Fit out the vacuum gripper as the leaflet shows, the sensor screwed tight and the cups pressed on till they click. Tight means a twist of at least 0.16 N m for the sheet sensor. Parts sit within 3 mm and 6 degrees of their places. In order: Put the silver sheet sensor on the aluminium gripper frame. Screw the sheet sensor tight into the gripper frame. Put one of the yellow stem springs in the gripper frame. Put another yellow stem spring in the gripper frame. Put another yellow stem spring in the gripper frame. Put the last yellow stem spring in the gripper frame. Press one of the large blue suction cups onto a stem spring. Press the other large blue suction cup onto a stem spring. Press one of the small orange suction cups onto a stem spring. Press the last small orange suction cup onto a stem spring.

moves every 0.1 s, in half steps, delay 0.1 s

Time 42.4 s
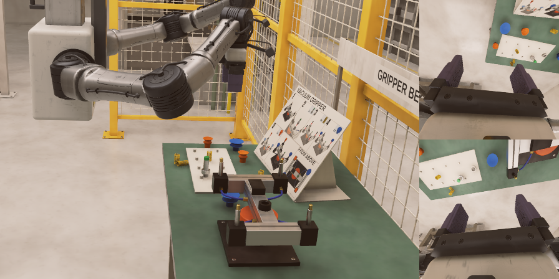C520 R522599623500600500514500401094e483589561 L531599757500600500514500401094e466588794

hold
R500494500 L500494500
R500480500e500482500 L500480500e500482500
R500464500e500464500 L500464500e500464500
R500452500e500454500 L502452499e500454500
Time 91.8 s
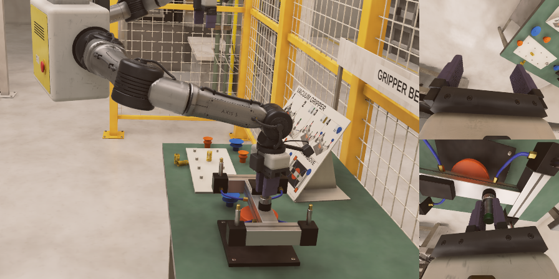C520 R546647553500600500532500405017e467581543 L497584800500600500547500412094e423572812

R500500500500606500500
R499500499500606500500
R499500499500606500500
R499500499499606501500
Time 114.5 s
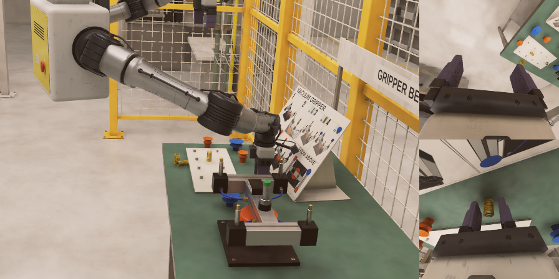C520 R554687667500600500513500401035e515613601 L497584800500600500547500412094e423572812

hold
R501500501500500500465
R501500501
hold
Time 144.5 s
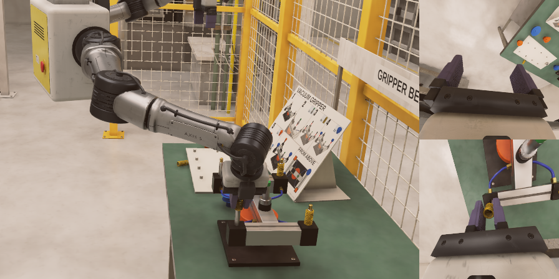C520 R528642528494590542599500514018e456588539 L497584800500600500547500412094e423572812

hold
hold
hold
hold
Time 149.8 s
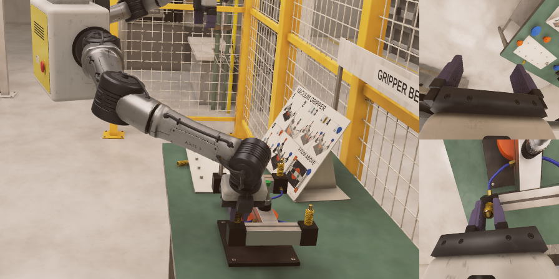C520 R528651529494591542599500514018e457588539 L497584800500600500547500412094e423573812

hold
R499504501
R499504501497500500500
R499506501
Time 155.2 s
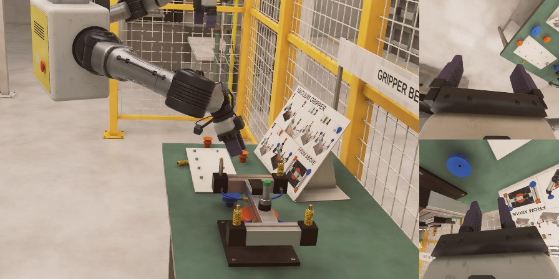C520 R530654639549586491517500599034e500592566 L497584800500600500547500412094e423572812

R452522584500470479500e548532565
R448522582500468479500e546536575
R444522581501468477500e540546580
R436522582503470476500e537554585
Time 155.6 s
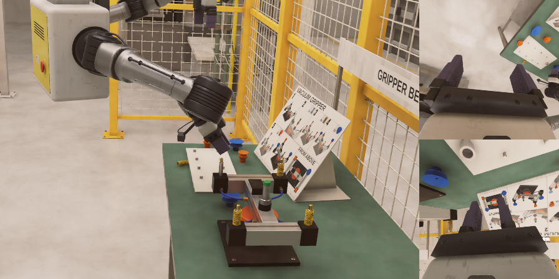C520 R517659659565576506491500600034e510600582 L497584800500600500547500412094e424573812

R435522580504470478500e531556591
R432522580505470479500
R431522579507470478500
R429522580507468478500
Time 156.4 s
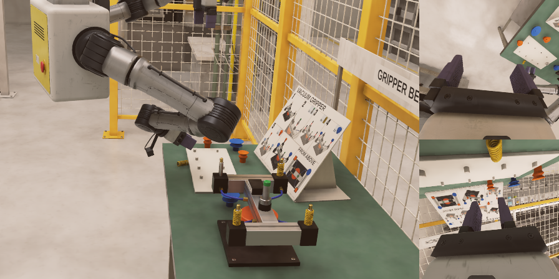C520 R489670691575551541452500588034e514625619 L496584800500600500547500412094e424573812

hold
hold
hold
hold
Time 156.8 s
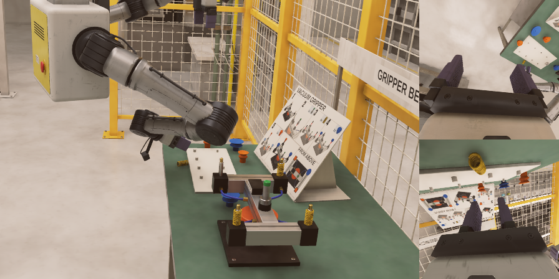C520 R488671692575550543450500587034e513626620 L497584800500600500547500412094e424573812

R500504500
R503526494
R503548492e480530475
R502554493e472540469
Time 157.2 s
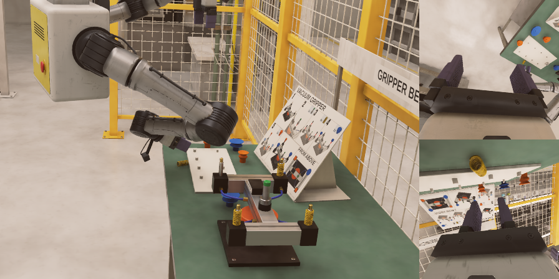C520 R489674692575550543450500587034e512629618 L497584800500600500547500412094e423573812

R499550496e477532480
R499540499
R500532500
R500518500
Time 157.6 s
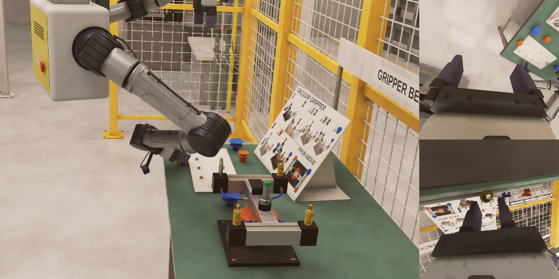C520 R489684691575550543450500587034e508635616 L497584800500600500547500412094e423572812

hold
hold
R501500501499500499466
hold
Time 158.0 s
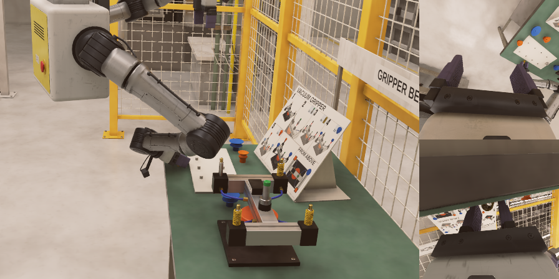C520 R489686691575550543450500587034e508635616 L497584800500600500547500412094e423573812

R500500500500500500500
hold
hold
hold
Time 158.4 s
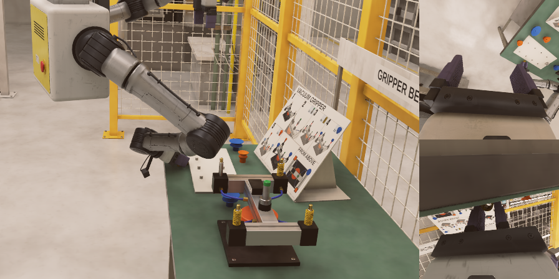C520 R489686691575550543450500587019e508635616 L497584800500600500547500412094e423573812

hold
hold
R503482497499500501500
R507452493498504504500
R519438480495510510500
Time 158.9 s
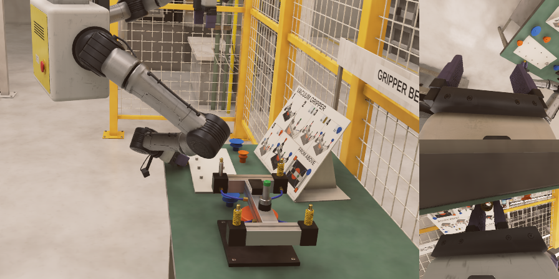C520 R489681690575552542451500587019e509633615 L496584800500600500547500412094e423572812

R533450465491518517500
R543464453489524521500
R545472448490526525500e512452448
R542474448492526526500
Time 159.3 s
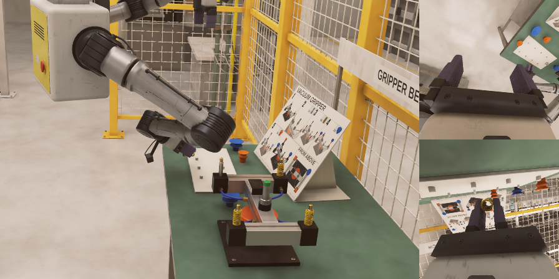C520 R498672681571565526466500594019e512623605 L497584800500600500547500412094e423573812

R542474448492524526500
R542474448492526526500
R539474448493526528500
R537474448496526528500
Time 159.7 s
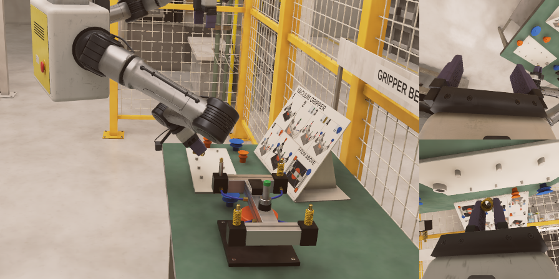C520 R505667671562578512482500598019e512613593 L497584800500600500547500412094e423573812

R534472445496526528500
R531472445497526527500
R528472445500524527500
R527472443501524528500
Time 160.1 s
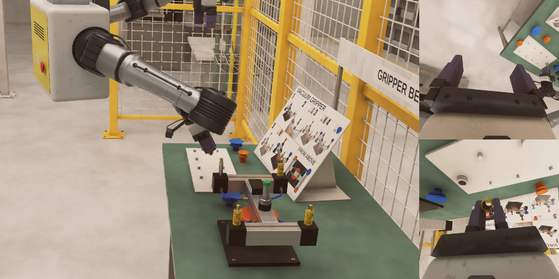C520 R513661658543590499503500600019e508603580 L497584800500600500547500412094e423573812

R526472442501526528500
R521472443501526528500
R518472443504526529500
R516472440506526527500
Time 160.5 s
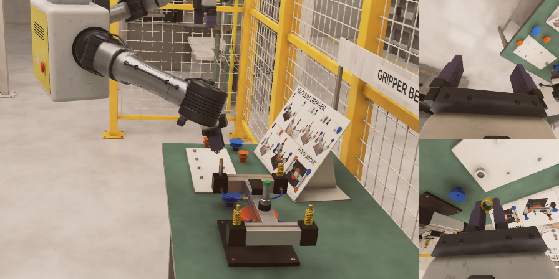C520 R517655647525597495519500598019e501595568 L497584800500600500547500412094e423573812

R514472438507526526500
R512470438507526526500
R507470439510526526500
R506470438510524526500
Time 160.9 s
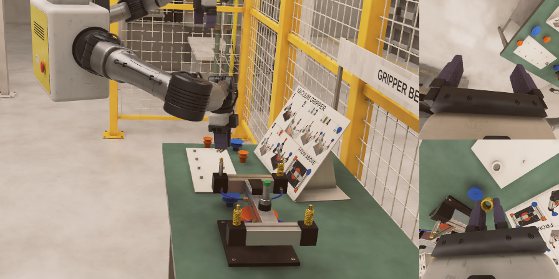C520 R520649634505600498538500593019e491589557 L497584800500600500547500412094e423573812

R505470437512524525500
R503470435514526525500
R502470436514526525500
R499470436516526523500
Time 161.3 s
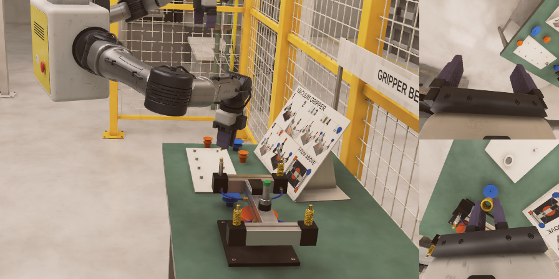C520 R521642620487599509555500584019e479585549 L497584800500600500547500412094e423573812

R499470436517524522500
R499470433516524521500
R498472432517526519500
R497484438517526519500e457494479
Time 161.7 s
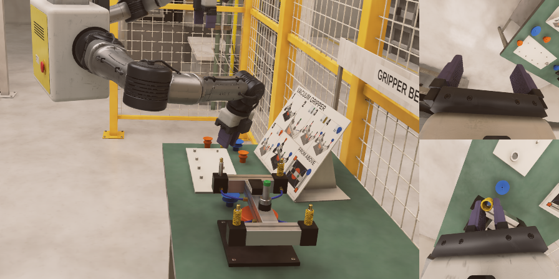C520 R520636606474593525569500572019e468581543 L497584800500600500547500412094e423573812

R497500443519522518500e465500486
R498508459514516512500
R497506479
hold
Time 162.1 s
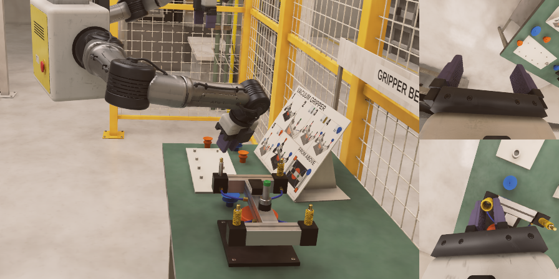C520 R519636596469587539579500561019e462580541 L497584800500600500547500412094e423573812

R501500501500500500500
hold
hold
R500502500
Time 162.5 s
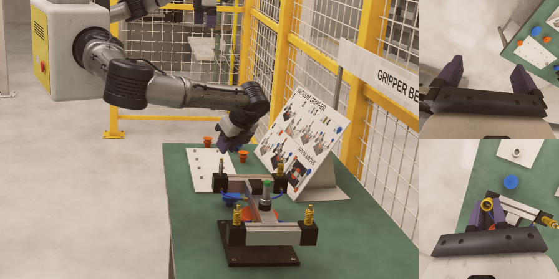C520 R520636596469586539579500561019e462580541 L497584800500600500547500412094e423573812

R500506500
R500510500
R500510500
R500510500
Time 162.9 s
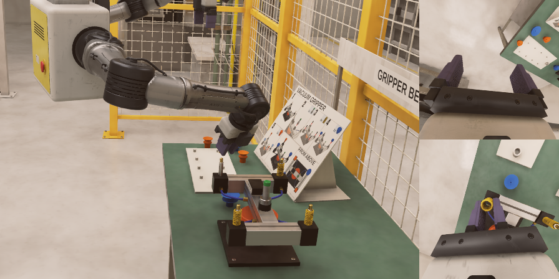C520 R520637596469586539579500561019e463580541 L497584800500600500547500412094e423573812

R500510500
R500510500
R500510500
R500510500
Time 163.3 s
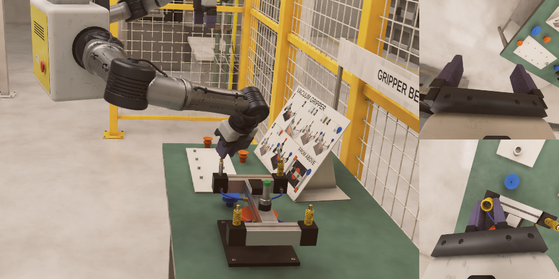C520 R519639596469586539579500561019e463581541 L497584800500600500547500412094e423573812

R500510500
R500510500
R500510500
R499510499
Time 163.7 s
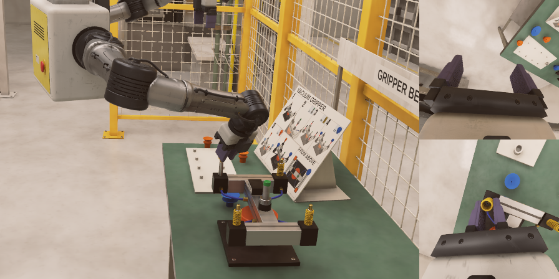C520 R520642596469586539579500561019e464581541 L497584800500600500547500412094e423573812

R499510499
R500508500
R501508501
R500510500
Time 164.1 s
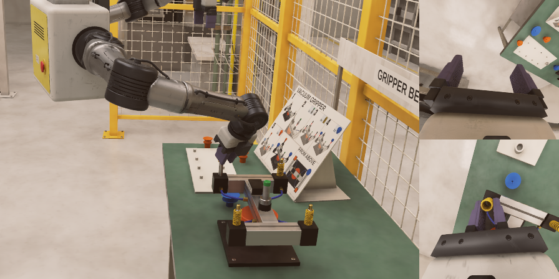C520 R520644596469587539579500561019e464581541 L497584800500600500547500412094e423573812

R500510500
R500506500
hold
hold
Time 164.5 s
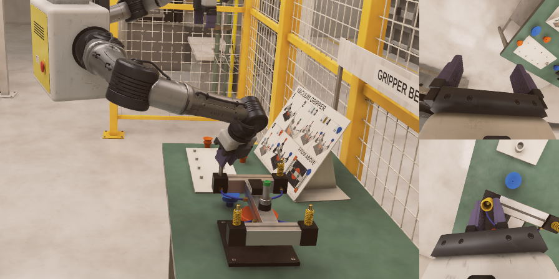C520 R519645596469587539579500561019e464581542 L497584800500600500547500412094e423573812

R500514500
R500528500
R500534500
R500530500
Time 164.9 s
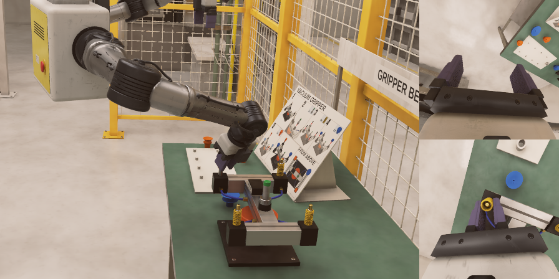C520 R519650596469586539579501561019e466581542 L497584800500600500547500412094e423573812

R500522500
R500514500500500500514
hold
R500502500
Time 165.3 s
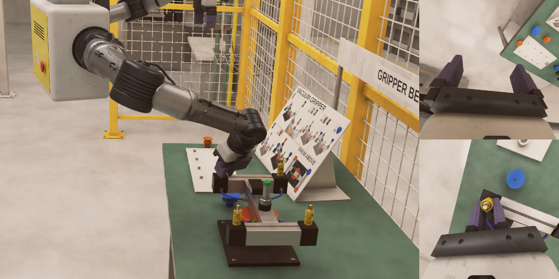C520 R519653596469586540579500561020e467582543 L497584800500600500547500412094e423573812

hold
hold
hold
R500492500
R501460504500502500500
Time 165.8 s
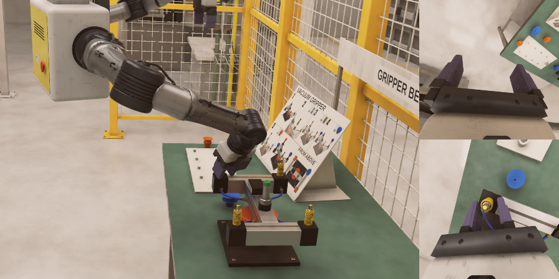C520 R519653596469586539579501561033e467582543 L497584800500600500547500412094e423573812

R502426514499504499540
R505420536497510497500
R508434560494516497500
R510468585493520495500
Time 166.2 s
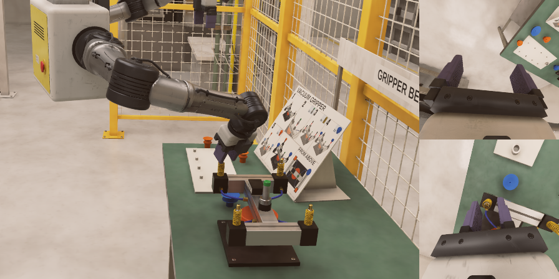C520 R520639601472588540582500557033e465580542 L497584800500600500547500412094e423573812

R513500601490524495500
R513520607490528495500
R513526607490528495500
R513528607490528495500
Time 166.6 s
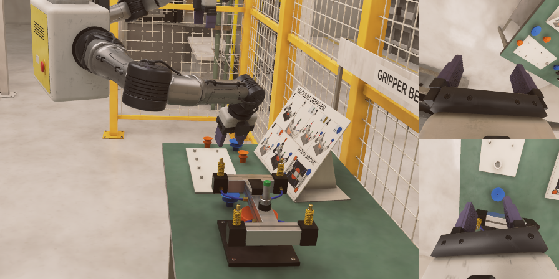C520 R523639622483591537591501541063e477584548 L497584800500600500547500412094e423573812

R513528607490528495500
R512528605492528497500
R512528605490530498500e580522571
R513528604489530497500
